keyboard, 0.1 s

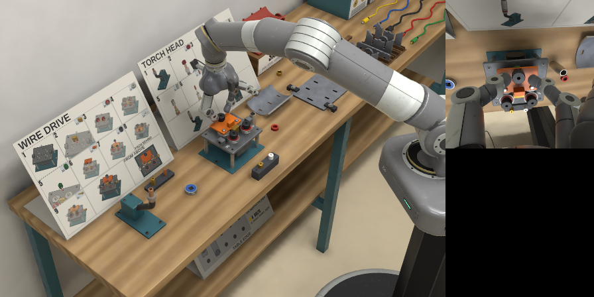R -2 1226 1504, 7 99 8, 71 -11 70, 28, tips 0 -27 176, 30 122 159, 0 25 178, -30 121 160. Base. Camera 2221, 0 68 74, 100 0 0

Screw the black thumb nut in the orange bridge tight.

> f1 w1 q12 x1
